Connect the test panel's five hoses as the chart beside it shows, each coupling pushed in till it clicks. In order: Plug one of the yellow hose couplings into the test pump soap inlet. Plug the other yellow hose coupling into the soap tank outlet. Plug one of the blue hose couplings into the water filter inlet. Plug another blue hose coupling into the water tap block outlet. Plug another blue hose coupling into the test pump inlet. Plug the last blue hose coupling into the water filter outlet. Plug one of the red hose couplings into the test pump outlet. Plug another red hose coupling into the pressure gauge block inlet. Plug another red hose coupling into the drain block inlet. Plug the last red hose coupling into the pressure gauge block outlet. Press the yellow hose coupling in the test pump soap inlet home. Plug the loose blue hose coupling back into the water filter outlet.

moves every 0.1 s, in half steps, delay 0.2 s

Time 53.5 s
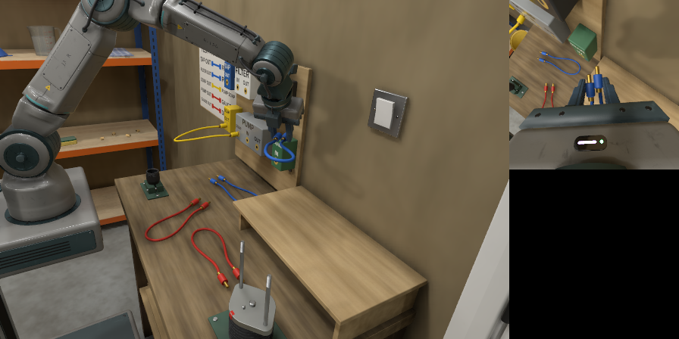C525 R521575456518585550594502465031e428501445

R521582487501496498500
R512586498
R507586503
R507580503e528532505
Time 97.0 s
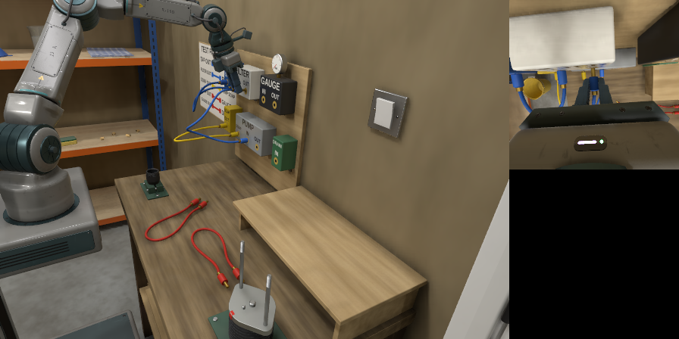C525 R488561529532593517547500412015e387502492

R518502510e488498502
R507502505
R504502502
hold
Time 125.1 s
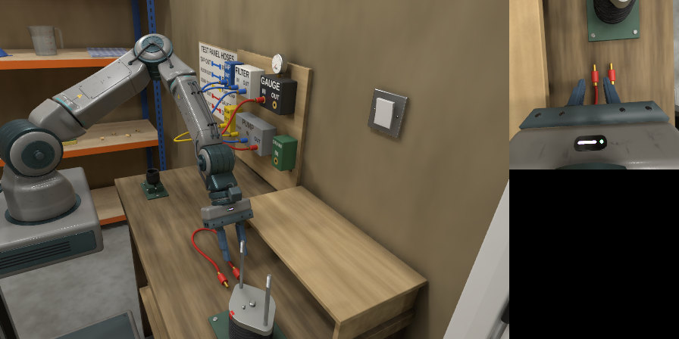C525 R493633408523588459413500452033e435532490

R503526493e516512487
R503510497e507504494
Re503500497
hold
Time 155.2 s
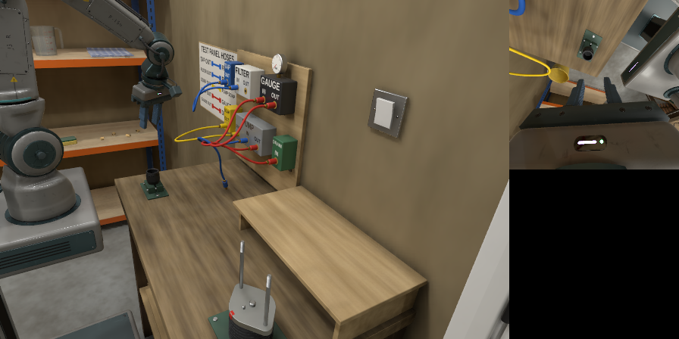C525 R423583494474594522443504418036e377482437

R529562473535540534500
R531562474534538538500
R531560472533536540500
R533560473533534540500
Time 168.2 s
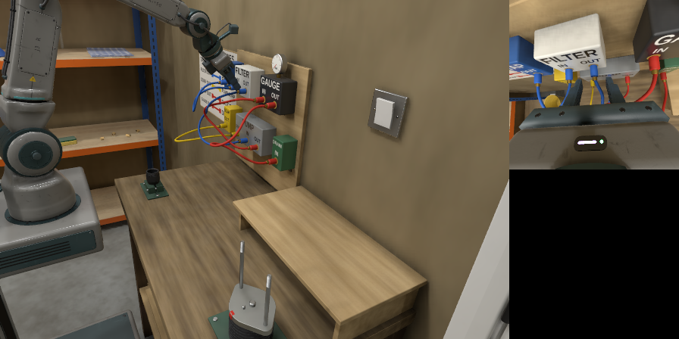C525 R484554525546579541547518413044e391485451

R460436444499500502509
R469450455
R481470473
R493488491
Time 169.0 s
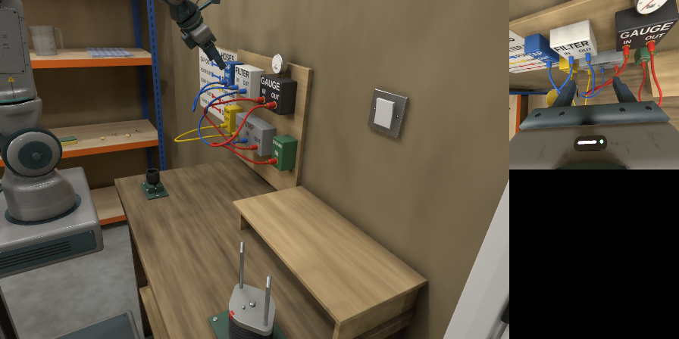C525 R474537511546579541547518413070e375481436

hold
hold
hold
hold
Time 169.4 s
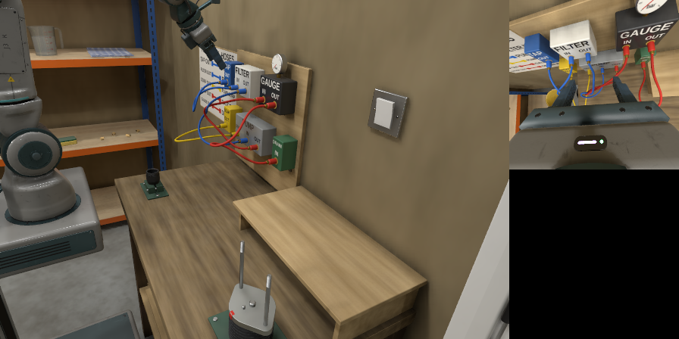C525 R474537511546579541547518413070e375481436

hold
hold
hold
hold
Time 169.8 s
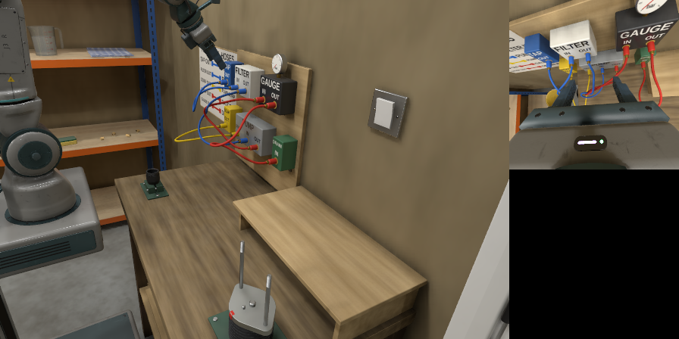C525 R474537511546579541547518413070e375481436

done
